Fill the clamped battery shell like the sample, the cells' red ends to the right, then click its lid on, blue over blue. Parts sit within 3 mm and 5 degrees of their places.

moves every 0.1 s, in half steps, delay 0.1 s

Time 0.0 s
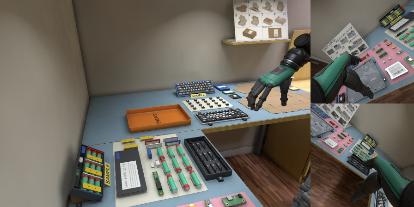C524 R599571407500600500402500478096t515488623i521606624m504606625r487607622l472604602e676460415 L570572309500600500597500523096t515512623i521394624m504394625r487393622l472396602e641552248

hold
B500498500
B501494502
B501488504
B502481505
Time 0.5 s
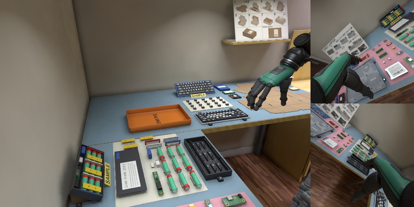C524 R598571408500600500403500478096t515488623i521606624m504606625r487607622l472604602e676460416 L570571309500600500597500523096t515512623i521394624m504394625r487393622l472396602e640552249

B502474506
B504468508
B504463510
B505458512
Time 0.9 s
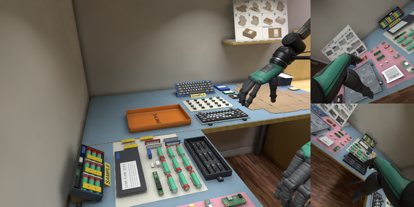C524 R592571418500600500403500476096t515488623i521606624m504606625r487607622l472604602e669460428 L566571319500600500597500525096t515512623i521394624m504394625r487393622l472396602e638552261

B505454513
B505450514
B506446514
B506443515
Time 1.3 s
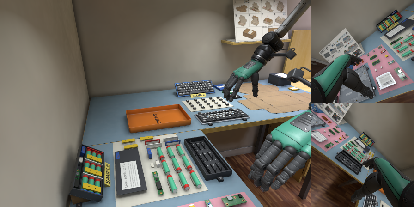C524 R582571431500600500404500472096t515488623i521606624m504606625r487607622l472604602e661460441 L560572331500600500596500528096t515512623i521394624m504394625r487393622l472396602e634552273

B507441516
B507440517
B507439517
B507439516
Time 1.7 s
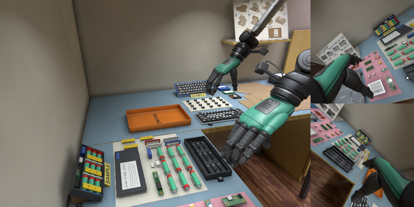C524 R569571448500600500405500468096t515488623i521606624m504606625r487607622l472604602e647460462 L551572348500600500595500533096t515512623i521394624m504394625r487393622l472396602e628552292

B506439516
B506441516
B506443516
B507446515
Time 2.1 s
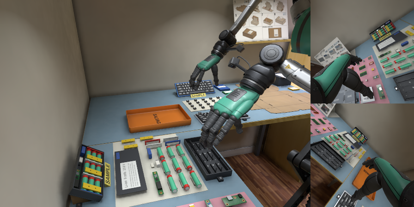C524 R555571466500600500407500464096t515488623i521606624m504606625r487607622l472604602e632460483 L542572364501600500593500537096t515512623i521394624m504394625r487393622l472396602e621552313

B506449514
B505453512
B504458511
B504463510
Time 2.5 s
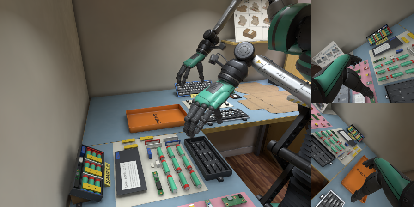C524 R542571479500600500408500460096t515488623i521606624m504606625r487607622l472604602e618460500 L533572378501600500591500540096t515512623i521394624m504394625r487393622l472396602e614552329

B503469509
B503474507
R501498496 B502480505
B502487503
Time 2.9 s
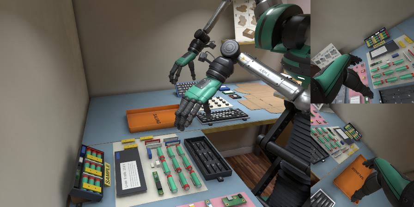C524 R534571488500600500409500458096t515488623i521606624m504606625r487607622l472604602e609460510 L527572385501600500590500543096t515512623i521394624m504394625r487393622l472396602e609552340

B500494502
hold
hold
hold
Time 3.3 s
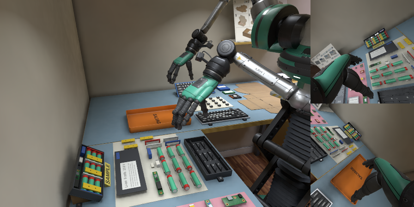C524 R533571489500600500409500458096t515488623i521606624m504606625r487607622l472604602e607460513 L526572387501600500590500543096t515512623i521394624m504394625r487393622l472396602e608552343

hold
hold
R499504502 L499502502
R500514500e497512497 L500514500e503534518
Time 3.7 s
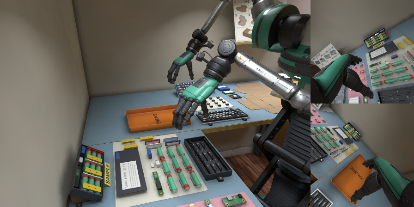C524 R533571489500600500409500458096t515488623i521606624m504606625r487607622l472604602e607460513 L526572387501600500590500543096t515512623i521394624m504394625r487393622l472396602e608552343

R501530498e495526490 L501532498e507570531
R501548498501500498500e493542489 L501552498501500498500e508592538
R498552499e495548494 L498554499e506590535
R498550499e497548495 L498552499e506584535
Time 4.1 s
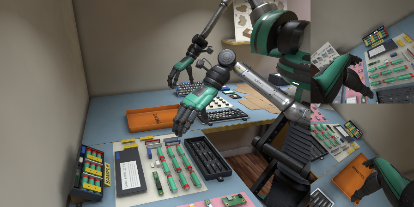C524 R533579489501600501409501458096t515488623i521606624m504606625r487607622l472604602e606465513 L527579387501600500590499543096t515512623i521394624m504394625r487393622l472396602e609563348

R500540500e500538487 L500540500e504576537
R502522501499500502500e504524480 L502520501499500502500e502562536
Re506508485 L502502501e502534530
R502498501 Le502510515
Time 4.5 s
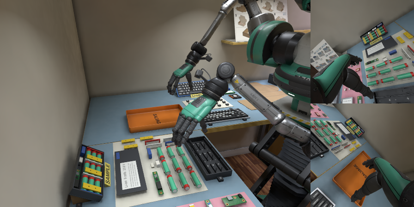C524 R533586489500600500409500458096t515488623i521606624m504606625r487607622l472604602e605473510 L526587387501600500590499543096t515512623i521394624m504394625r487393622l472396602e610578355

L502496501
hold
hold
L501492496
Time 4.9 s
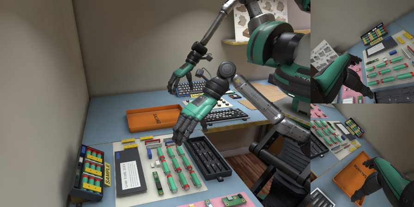C524 R533586489500600500409500457096t515488623i521606624m504606625r487607622l472604602e606473510 L527586387501600500590499543096t515512623i521394624m504394625r487393622l472396602e611580357

L503478490e490486485
L504450480e479468465
L506428473e469450449
L507414469e468436440
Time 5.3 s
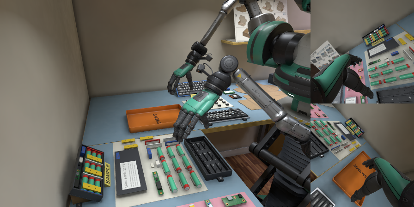C524 R533586489500600500409500458096t515488623i521606624m504606625r487607622l472604602e606473510 L527577383500600500590500543096t515512623i521394624m504394625r487393622l472396602e607574351

L508410467e469426436
L508410467e473418438
L508410467e478414439
L508410467e484408443
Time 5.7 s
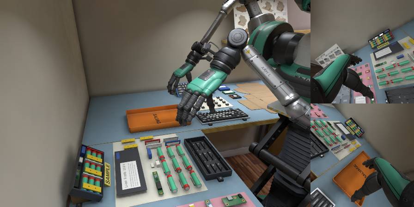C524 R533586489500600500409500458096t515488623i521606624m504606625r487607622l472604602e606473510 L528561378500600500590500543096t515512623i521394624m504394625r487393622l472396602e602563341

L508410467e491404445
L508410467e498402451
L508410467500500500500e505402456
L508412467e509406463
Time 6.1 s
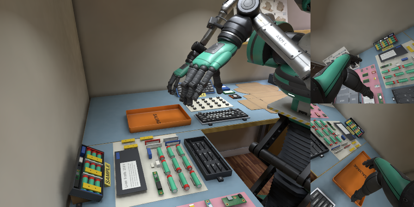C524 R533586489500600500409500457096t515488623i521606624m504606625r487607622l472604602e606473510 L530543371501600500590500543096t515512623i521394624m504394625r487393622l472396602e600544330

L507418469e513414470
L505436476e512436481
L502460486e507460492
L502484494e503482497
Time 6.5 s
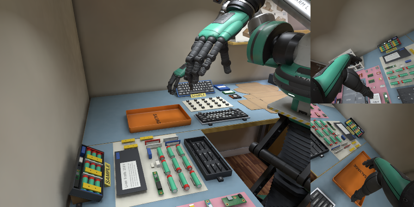C524 R533586489500600500409500458096t515488623i521606624m504606625r487607622l472604602e606473510 L531528365500600500590500543096t515512623i521394624m504394625r487393622l472396602e602526324

hold
hold
hold
hold
Rm500499500
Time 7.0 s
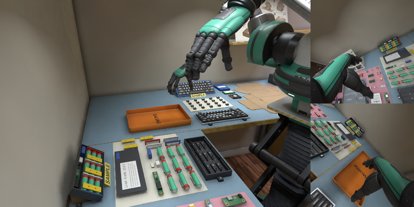C524 R533586489500600500409500457096t515488623i521606624m504606625r487607622l472604602e606473510 L531527365500600500590500543096t515512623i521394624m504394625r487393622l472396602e603524323

Ri498500500m500485500r500492501l500499501
Ri496500500m500453485r500462496l502480507
Ri495500500m501445465r502437471l505448498
Rm502459453r502447450l507438471
Ri498500500m502483465r502474452l505459452
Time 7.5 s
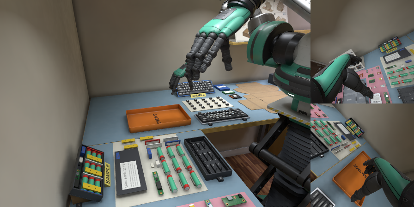C524 R533586489500600500409500458080t515488623i517606624m504561610r487566616l474580609e606473510 L531527365500600500590500543096t515512623i521394624m504394625r487393622l472396602e603524323

Rm501495483r501496473l502487464
Rl500500483
Rr500500497
Rm500500499l500501497
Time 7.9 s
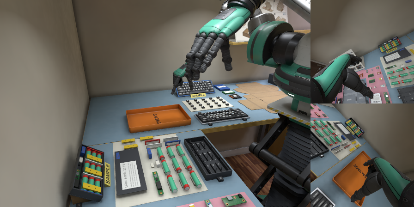C524 R533586489500600500409500458072t515488623i515605624m506544575r490540567l478538563e606473510 L531527365500600500590500543096t515512623i521394624m504394625r487393622l472396602e603524323

R499500498496502499500r500500499l501500498
R497500491492506500500l501500499
R492500483484512497500
R490500478478516496500
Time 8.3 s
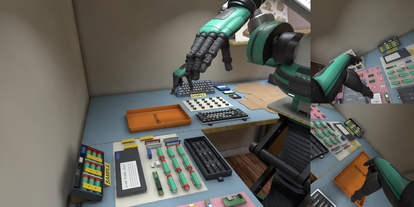C524 R532586488500600498409499459072t515488623i515605624m506544574r490540566l479539560e606473511 L531527365500600500590500543096t515512623i521394624m504394625r487393622l472396602e603524323

R485498473470522495500
R479496465464526494500e493526523
R474494461457530491500e488530526
R471492456451534490500e485534529
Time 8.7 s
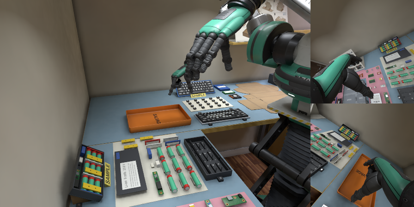C524 R530586482502598478404496473072t515488623i515606624m506544574r490540566l479539560e605477515 L531527365500600500590500543096t515512623i521394624m504394625r487393622l472396602e603524323

R467488450443538487500e487542536 L500498500
R461484449438542484500e485550537
R455480447432544482500e483558537
R449476447427546478500
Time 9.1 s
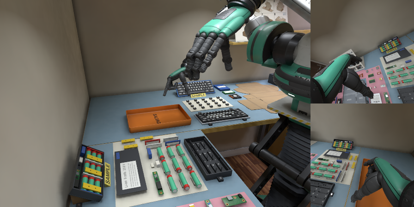C524 R521582469499578438400501504072t515488623i515606624m506544574r490540566l479539560e601488523 L531527365500600500590500543096t515512623i521394624m504394625r487393622l472396602e603524323

R444474450420546474500
R439468453415548470500
R435468458412548467500
R432470461409548462500
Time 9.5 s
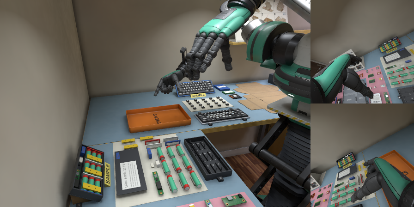C524 R509575458483534408409529528072t515488623i515606624m506544574r490540566l479539560e595503529 L531527365500600500590500543096t515512623i521394624m504394625r487393622l472396602e603524323

R429476466406548459500
R428484468403546454500
R428494470400546449500
R432504469400544445500
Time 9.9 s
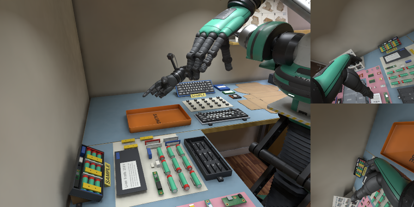C524 R495569452458486410429566523072t515488623i515606624m506544574r490540566l479539560e589515531 L531527365500600500590500543096t515512623i521394624m504394625r487393622l472396602e603524323

R437516467399542441500
R442526458400540437500
R448536449403538434500e450582464
R456544437403534432500e447576453
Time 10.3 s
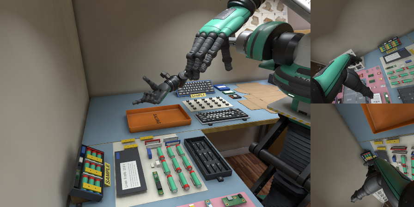C524 R480571446424458450463591481072t515488623i515606624m506544574r490540566l479539560e579533527 L531527365500600500590500543096t515512623i521394624m504394625r487393622l472396602e603524323

R469546422407532428500e446566444
R484554408410528425500e447560438
R497550393417526423500
R508548383423524423500
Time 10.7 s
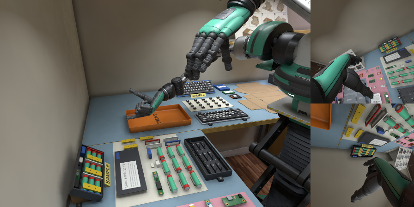C524 R472583430401489496496565424072t515488623i515606624m506544574r490540566l479539560e566550513 L531527365500600500590500543096t515512623i521394624m504394625r487393622l472396602e603524323

R513546385433524424500
R509546400449524426500
R501546421466524431500
R495546438480524435500
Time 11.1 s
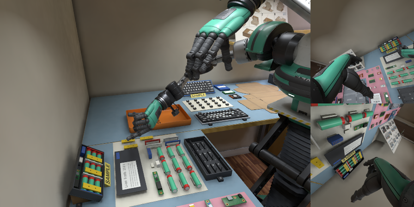C524 R473594411407535507504529404072t515488623i515606624m506544574r490540566l479539560e559556501 L531527365500600500590500543096t515512623i521394624m504394625r487393622l472396602e603524323

R501546448489520438500
R510540447492514441500
R523532442492508443500
R535522437494504444500
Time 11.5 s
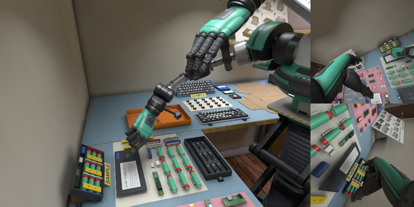C524 R475605398436575513499517401072t515488623i515606624m506544574r490540566l479539560e551557482 L531527365500600500590500543096t515512623i521394624m504394625r487393622l472396602e603524323

R542512437495500448500
R545506440493496452500
R545502447494492457500
R545496453496490459500e494490444
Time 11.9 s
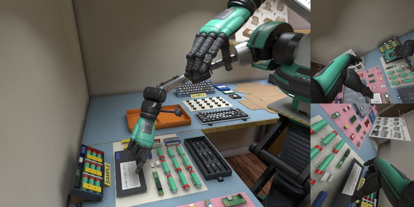C524 R483608386463592510504512401072t515488623i515606624m506544574r490540566l479539560e549557471 L531527365500600500590500543096t515512623i521394624m504394625r487393622l472396602e603524323

R544492457496490465500e494486450
R538490463495490469500e497488460
R534488470495490475500e498490464
R528488475494490479500e500492471
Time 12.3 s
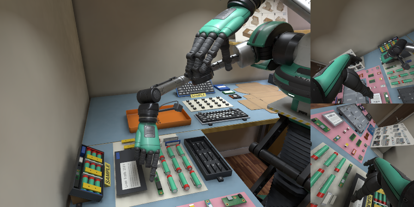C524 R494607376489599504514505401072t515488623i515606624m506544574r490540566l479539560e548555459 L531527365500600500590500543096t515512623i521394624m504394625r487393622l472396602e603524323

R523488480494492484500
R519494487497494489500
R511494491498496493500
hold
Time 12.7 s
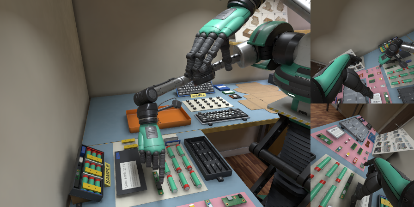C524 R498606372499600500520501402072t515488623i515606624m506544574r490540566l479539560e548554456 L531527365500600500590500543096t515512623i521394624m504394625r487393622l472396602e603524323

hold
hold
R502514501t500504501i500497501
R502532499t500509502i500491502
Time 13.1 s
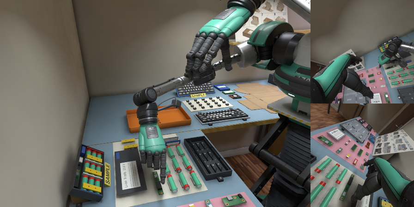C524 R499605372500600500520500402072t515488623i515605624m506544574r490540566l479539560e548554455 L531527365500600500590500543096t515512623i521394624m504394625r487393622l472396602e603524323

R502552499t500511501i500489501
R500556500t500513500i500488500
R499544502t500510500i500489500
R502524501500500500500t500511500i500488500
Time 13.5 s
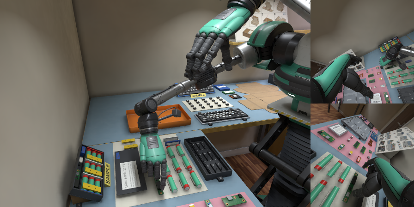C524 R499615372500600500520500402050t515502625i516591625m506544574r490540566l479539560e549557453 L531527365500600500590500543096t515512623i521394624m504394625r487393622l472396602e603524323

R502508501t500513500i500487500
R500502500t500512500i500488500
Rt500509500i500495500
Rt500502500i500496500
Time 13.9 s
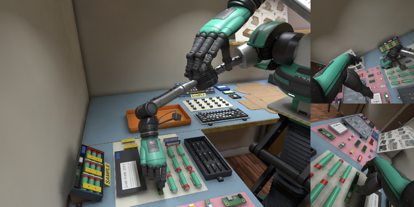C524 R499618372500600500520500402029t515516625i516576625m506544574r490540566l479539560e550558452 L531527365500600500590500543096t515512623i521394624m504394625r487393622l472396602e603524323

Rt500502500
Rt500502499i500496499
Rt501513498i501486498m500500498r500500498l500501498
Rt500503500i500497500m500500499r500501500l500500499
Rt499498501i499504501m500500501r500500501
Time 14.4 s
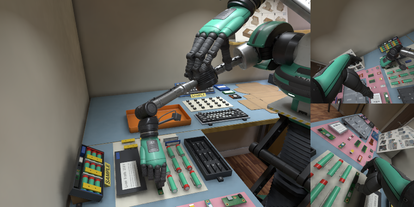C524 R499617372500600500520500402020t516522624i516570625m506544574r490540566l479539560e550558452 L531527365500600500590500543096t515512623i521394624m504394625r487393622l472396602e603524323

Rt499494501r500500501l500500501
Rm500500501
hold
hold
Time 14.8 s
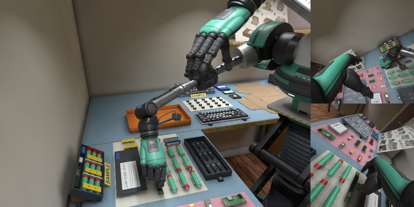C524 R499617372500600500520500402024t515520625i515574626m506544574r490540566l479539560e550558452 L531527365500600500590500543096t515512623i521394624m504394625r487393622l472396602e603524323

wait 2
R502502501
R502504501
R500506500
R500508500
R500510500
